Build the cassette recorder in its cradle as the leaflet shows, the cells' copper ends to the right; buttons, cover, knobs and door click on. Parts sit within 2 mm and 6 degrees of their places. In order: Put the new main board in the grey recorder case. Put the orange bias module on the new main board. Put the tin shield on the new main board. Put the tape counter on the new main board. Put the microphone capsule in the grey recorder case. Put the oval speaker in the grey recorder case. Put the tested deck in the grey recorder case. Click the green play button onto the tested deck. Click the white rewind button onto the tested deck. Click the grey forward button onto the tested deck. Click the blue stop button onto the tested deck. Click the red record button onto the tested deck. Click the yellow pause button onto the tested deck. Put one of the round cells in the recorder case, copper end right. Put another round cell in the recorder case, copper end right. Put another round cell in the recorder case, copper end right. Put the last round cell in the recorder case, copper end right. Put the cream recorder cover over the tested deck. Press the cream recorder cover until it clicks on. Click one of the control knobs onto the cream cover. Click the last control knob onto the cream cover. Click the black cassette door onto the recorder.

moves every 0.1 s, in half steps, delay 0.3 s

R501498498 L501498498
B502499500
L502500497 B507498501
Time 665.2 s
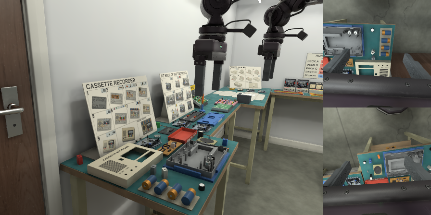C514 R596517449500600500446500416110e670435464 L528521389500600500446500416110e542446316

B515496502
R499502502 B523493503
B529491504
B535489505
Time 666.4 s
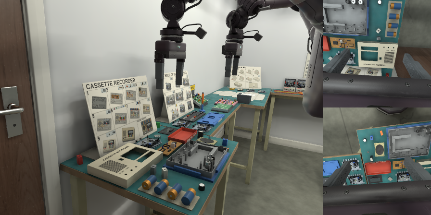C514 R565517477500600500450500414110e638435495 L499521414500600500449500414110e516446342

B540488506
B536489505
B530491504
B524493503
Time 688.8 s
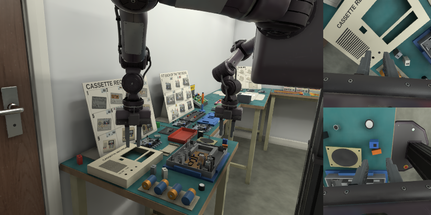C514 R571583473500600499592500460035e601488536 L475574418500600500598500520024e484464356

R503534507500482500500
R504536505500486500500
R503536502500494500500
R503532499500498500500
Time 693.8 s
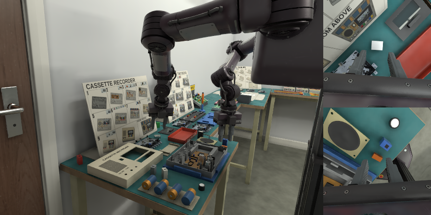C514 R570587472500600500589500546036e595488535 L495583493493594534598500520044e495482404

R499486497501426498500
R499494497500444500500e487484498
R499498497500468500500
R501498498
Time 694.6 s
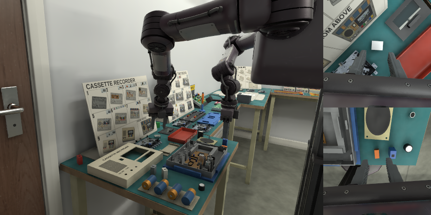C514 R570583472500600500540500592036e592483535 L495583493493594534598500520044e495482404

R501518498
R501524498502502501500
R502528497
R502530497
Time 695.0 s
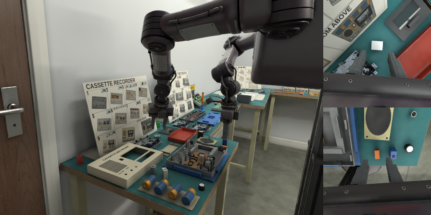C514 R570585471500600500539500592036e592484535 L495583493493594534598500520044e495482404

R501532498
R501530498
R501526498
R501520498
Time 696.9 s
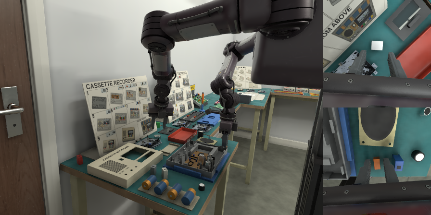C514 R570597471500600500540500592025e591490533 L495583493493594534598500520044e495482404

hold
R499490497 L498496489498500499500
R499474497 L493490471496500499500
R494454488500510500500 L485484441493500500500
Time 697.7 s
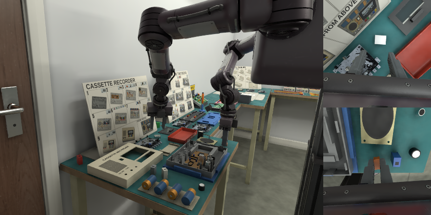C514 R569589470500600500546500589011e589488533 L493581485493595530598500520044e490478396

R418496414500590500500e380488420 L465482371482500498500
R420500416500590500500e400492419 L466482370482500495500
R421500417500590500500e419496417 L468482371482500495500
R425502419500588500500e430494415 L470482375483500496500
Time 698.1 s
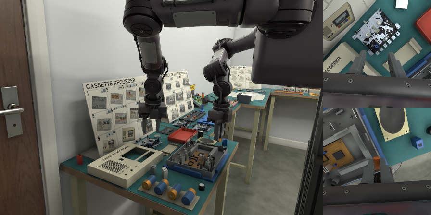C514 R551583453500600500589500545011e565488520 L484577454496598517598501520044e485470379

R426502424499582502500e444494420 L470484382482500498500
R438506435499570502500 L475490405487500498500
R452510450499556502500e473506445 L484500438491500499500
R468514468499538502500e479498456 L494504467
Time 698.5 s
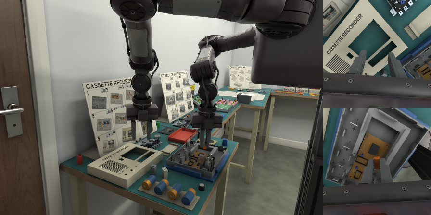C514 R534584435501600500598499482011e549487501 L477574427499600504598500520044e484464361

R481520485502522501500e489504473
R495522494500510500500e497512483 L502498501
R501520498 L502498501
R503512499499500502500 L503498499498500499500
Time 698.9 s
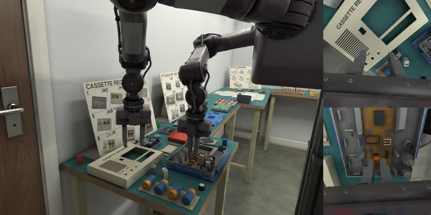C514 R526587427500600500588500452011e545488491 L475574418500600501598500520044e484464356

hold
hold
hold
hold
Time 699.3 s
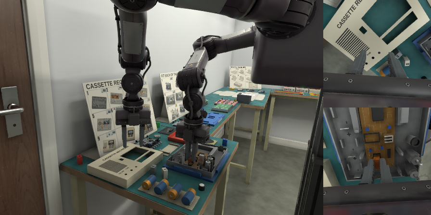C514 R526590427500600500587500451011e545490491 L474574418500600500598500520044e484464356

hold
R503500502 L505498503
R505500503
L503500502
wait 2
R502500501
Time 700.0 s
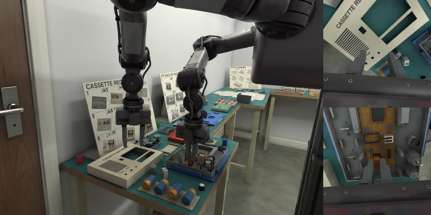C514 R526590427500600500587500451011e545490491 L475574418500600500598500520044e484464357

R502504501
R502506501500498500500
R502508501
R503508499
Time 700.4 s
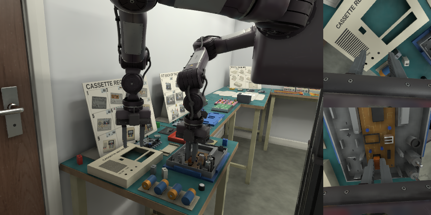C514 R526591427500600500587500451011e545490491 L475574418500600500598500520044e484464357

R503506499
hold
hold
hold
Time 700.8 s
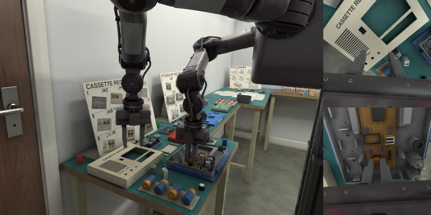C514 R526593427500600500588500452011e545491490 L475574418500600500598500520044e484464357

R502498501500500500515
R502498501500500500510
hold
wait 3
R503488499 L505496511502500501500
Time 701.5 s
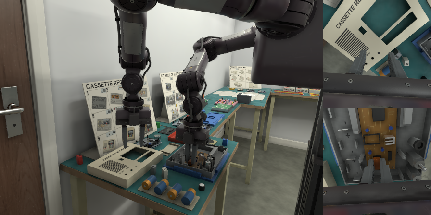C514 R526593427500600500588500452021e545491490 L475574418500600500598500520044e484464357

R503468499 L510496528503500502500
R506446509 L519500557506500502500
R510428524e503454534 L527506587511500502500
R517436556e511434551 L533510610515500503500
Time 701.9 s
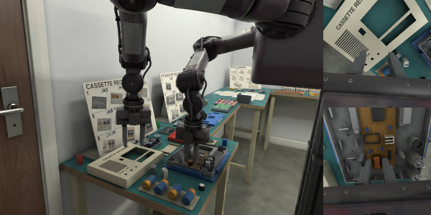C514 R526588427500600500588500452021e545489491 L476574422500600502598500520044e484464358

R528466593e533444579 L535510621517500504500
R537488615500498500500e556466595 L537512625517500504500
R542496622e573476599 L538512628517500504500
R541496620500498500500e587486596 L538512628518500505500
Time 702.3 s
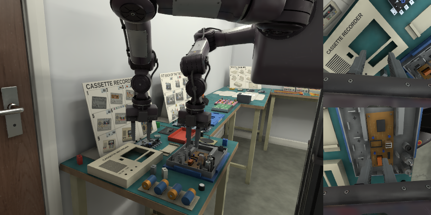C514 R529578439500600500588500452021e549478503 L481576443498599511598500520044e484468372

R539496619e595484587 L539512627518500505500
R539496619 L535510621517500504500
R538496618500498500500 L533510615517500504500
R537496615 L527512591515500503500
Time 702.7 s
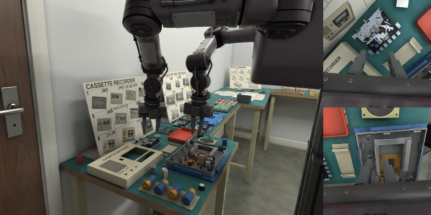C514 R537577466500600500588500453021e567474524 L489579472495597523598500520044e488475390

R534496609501498498500 L518514559511500502500
R529500585 L507510529
R517506556 L502504508
R510508528e517498504 L499500497
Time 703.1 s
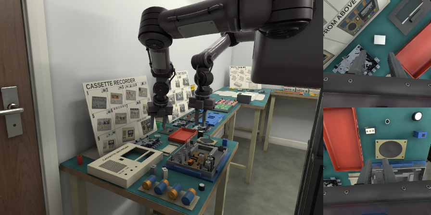C514 R546576494500600499589500455021e591470536 L496583493493594533598500520044e495481404

R504504508
R500498500502500501500
hold
hold
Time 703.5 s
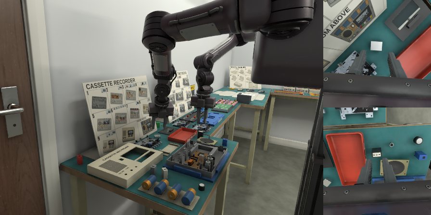C514 R548578500500600500589500455021e598469538 L495583494493594533598500520044e496482405

hold
hold
R499498494 L499498494
L498498492
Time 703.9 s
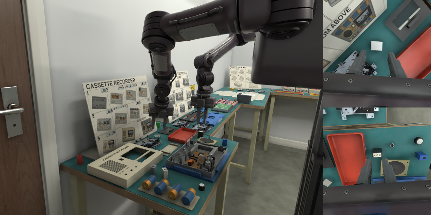C514 R548577500500600500589500455021e598469538 L495583494493594533598500520044e496482405

L499498494
hold
hold
L500524507
L499548516500496500500
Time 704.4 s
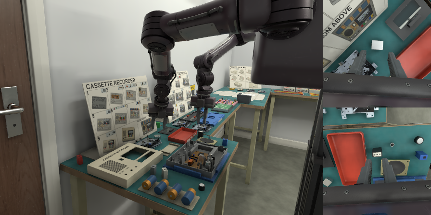C514 R548577500500600500589500455021e598469538 L495583493493594533598500520044e495482404

R499500497 L499550516
L496538512502498501500
L497528508
L499520504
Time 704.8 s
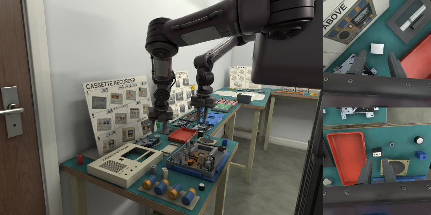C514 R548577500500600500589500455021e598469538 L495591496493594533598500522044e500488408

L501510503
hold
hold
hold
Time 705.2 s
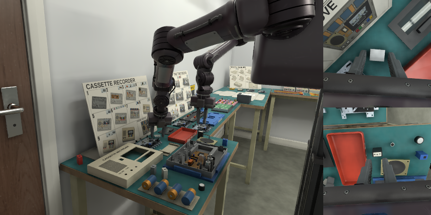C514 R547577499500600500589500455021e597469538 L494596498492594533597500522044e503491411

L499496497500500500460
L501496496500500500460
L502498497500500500460
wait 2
L499498497502500501469
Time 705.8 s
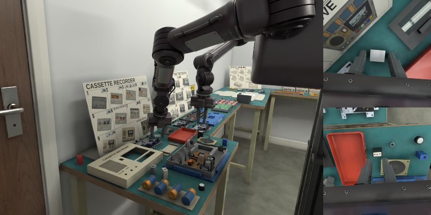C514 R547578499500600500589500455021e597469538 L494596498492594533597500522044e503491411

hold
hold
L502488497
L503470495
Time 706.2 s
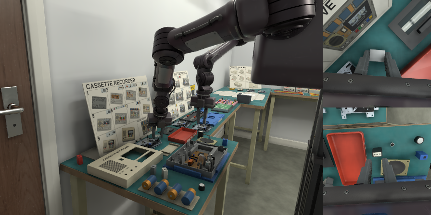C514 R547578500500600500589500455021e597469538 L494596498492594533597501522029e502491411

L514454483498492499500
L533444459498480499500
L553450434500470500500e462472452
L568468416500462500500e470486455
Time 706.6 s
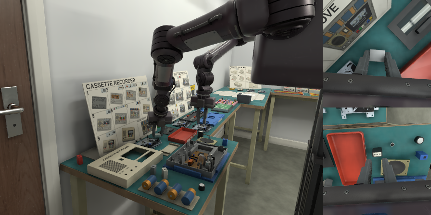C514 R547578500500600500589500455021e597469538 L495591497491594533597500525029e500488409

L576484407500458500500
L580492405500458500500
L580498405500458500500
L581500403498458499500
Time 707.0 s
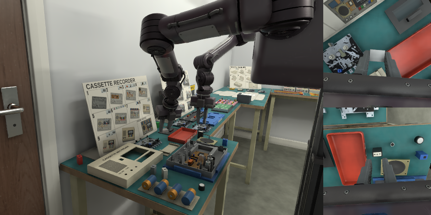C514 R547577499500600500589500455021e597469538 L507583483484594531589500546029e493485398

L580500405498458499500
L578502408500460500500e518518527
L567506420499466502500e524494550
L553514437497472501500e526482557
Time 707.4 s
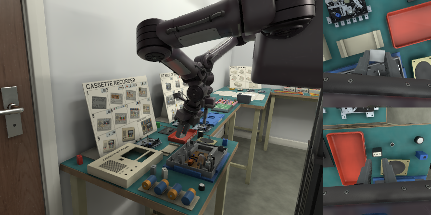C514 R547578499500600500589500455021e597469538 L526582460475594524567499574029e493491395

L536522455497480501500e523484548
L519528472498488499500e515492527
L507526486
L503522492500498500500
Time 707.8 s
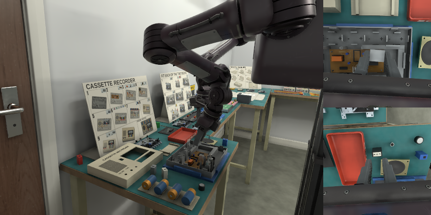C514 R548577500500600500589500455021e597469538 L537584448471594518552500586029e498489406

L503514495
hold
hold
hold
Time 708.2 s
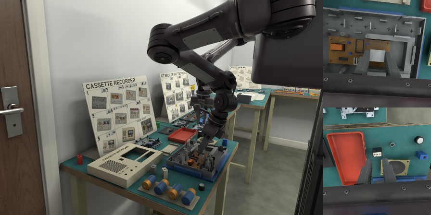C514 R547578499500600500589500455021e597469538 L539590445470594517548500588029e500491407

hold
R501510498500500500519 L498500499501500484500
R501524498 L496502499503500471500
R501534498 L494502498506500470500
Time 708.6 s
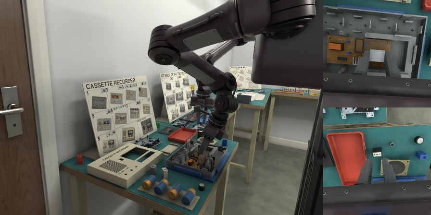C514 R547578500500600500589500455021e597469538 L539590445472594517549499587029e500491407

R502536497 L497500501506500477500
R504536498 L503500499
R503534499e498528499 L506500499500500500500
R503528499e501530498 L507502500496500512500
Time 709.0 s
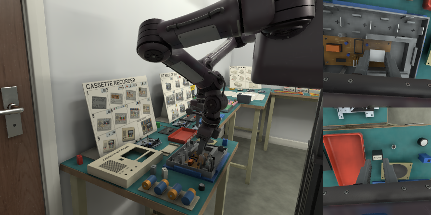C514 R548585499500600500589500455040e596473537 L538591445489598519547488587029e492488394

R503520499e495518497 L506504499495500521500
L504504498496500527500
R499502497 L504504498496502527500
L501504498498502518500
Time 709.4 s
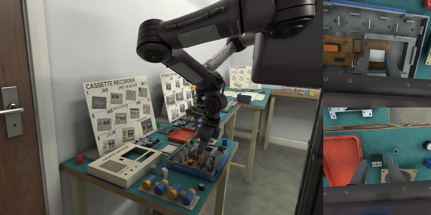C514 R548591500500600500589500455040e595478537 L539592446482597517548493588029e495490399

L499504497
hold
hold
hold
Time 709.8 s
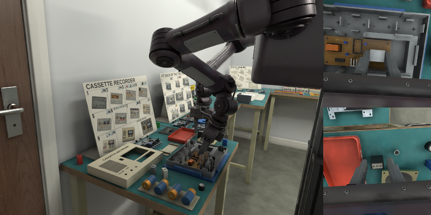C514 R548591500500600500589500455040e595478537 L539593446470594516549501587029e501493408

hold
R501498498500500500460 L499502497500500500515
L499502497500500500510
hold
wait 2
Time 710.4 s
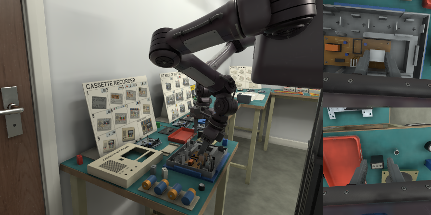C514 R548591500500600500589500455040e595478537 L539593446470594516549501587029e500492407

hold
hold
hold
hold
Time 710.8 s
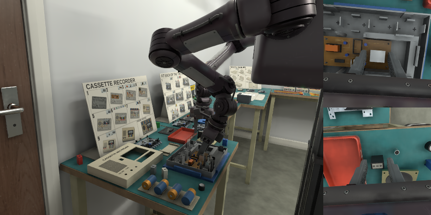C514 R548591500500600500589500455039e595478537 L539593446470594516549501587039e500493407

hold
R502494497 L501488498
R502486497 L501472498e497476508
R499480497 L487458491500490500500e490450510
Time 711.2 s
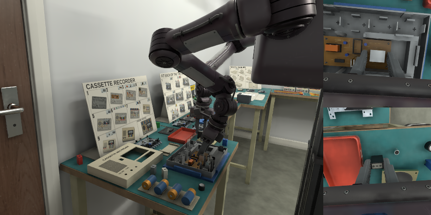C514 R548591500500600500589500455025e595478537 L539593446470594516549501587039e500493407

R499478497 L463452479499474494500e480432494
R498474489 L435458467497454491500e458434462
R494470474 L411470456496438485500e449450426
R490466459 L399478450497430483500e446470399
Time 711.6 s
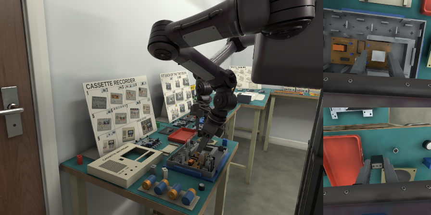C514 R548588500500600500589500455025e596476537 L535585444470594513541500591039e498483408

R485466448500502500500 L396482450500428483500e456478392
R483472437 L398482451501426484500e464486387
R481480426 L398480454503426485500e474488390
R480488416501502498500 L400480455506428485500e486486398
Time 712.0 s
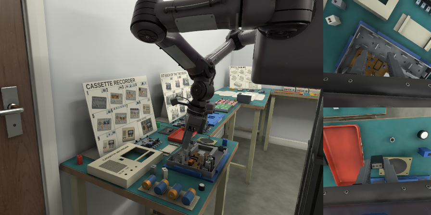C514 R545581492500600500589500454025e592474536 L514580434479598498491500600039e487475388

R478492409 L397480456509428487500
R474494404 L400482458510430490500
R472496400 L410484462510436490500
R473496401499502502500 L429490473509450494500
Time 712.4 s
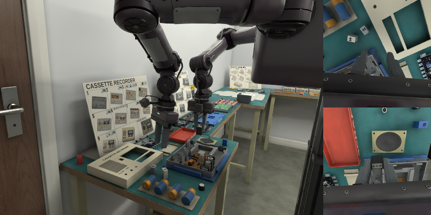C514 R541578475500600500588500453025e576476530 L492576425493600495440500580039e484472364

R475498403e427514430 L455500481507468497500
R478502409 L478504492503484499500
R480508420500502500500 L494502498500494500500
R485516441
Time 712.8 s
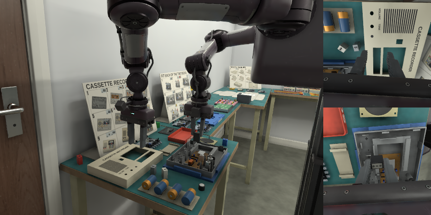C514 R534578453500600500588500452025e559480516 L476574418500600500414500551039e485473352

R492522463
R498526482
R500524493
R501516498
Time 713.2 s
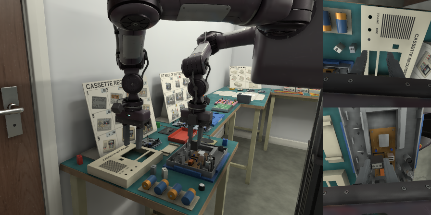C514 R530582438501600500587500451025e550485504 L474574418500600500413500549039e485473352

R502506501
hold
hold
hold
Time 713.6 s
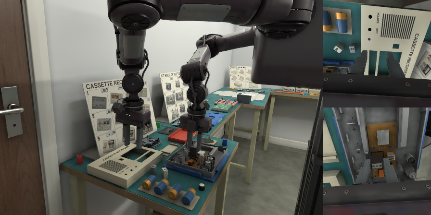C514 R530585438500600500587500451025e550487502 L474574418500600500413500549039e485473352

hold
R505498503 L503496502
hold
L503498502
R502500501
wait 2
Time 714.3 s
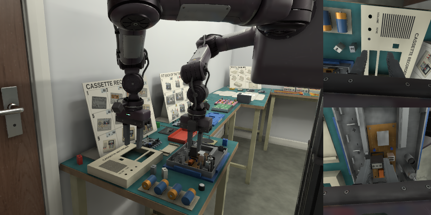C514 R530585438500600500587500451025e550487503 L475574418500600500413500549039e485473352

R504500501
R506502502502502501500
R505504503
R504504501
R502506501
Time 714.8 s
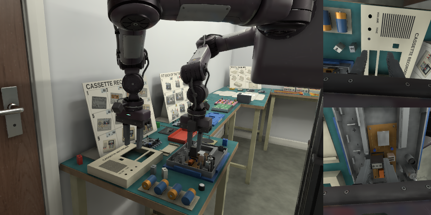C514 R530585439500600500587500451025e550487503 L475574418500600500413500549039e485473352

R502506501
R503506499
R504506501
R503504502 L503498502
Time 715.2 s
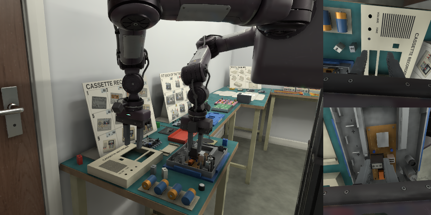C514 R531587439500600501587500451025e550488502 L475574418500600500413500549039e485473352

hold
hold
hold
R503500502500500500514
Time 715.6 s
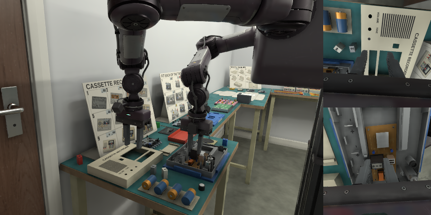C514 R531588439500600500587500451025e550488502 L475574418500600500413500549039e485473353

R503500502500500500510
hold
hold
R502500501
L503498499
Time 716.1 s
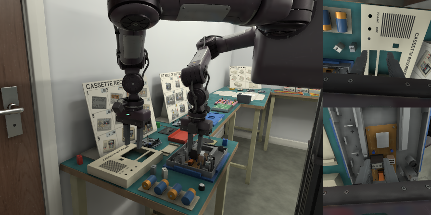C514 R531588439500600500587500451027e551488503 L475574418500600500413500549039e485473353

R503490499
R503472502
R512464521503500499500
R527468553504500498500e518468537
